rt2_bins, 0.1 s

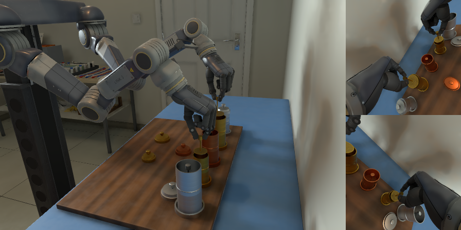R 658 -173 164, 0 0 -100, 99 16 0, 1, tips 15 34 124, 16 57 125, 7 44 68, -10 42 60, -22 40 55. L 656 48 199, -1 0 -100, -86 50 1, 1, tips 15 -35 124, 16 -58 126, 6 -44 69, -10 -41 61, -22 -40 55. Base. Camera 815 -764 458, -34 87 -36, 94 35 -5

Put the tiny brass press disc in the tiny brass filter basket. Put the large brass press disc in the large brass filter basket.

0 128 128 128 128 128 128 255 128 128 128 128 128 128 128 128 128 128 128 128 128 128 128 128 128 128 128 128 128 255 128 128 128 128 128 128 128 128 128 128 128 128 128 128 128 128 128 128
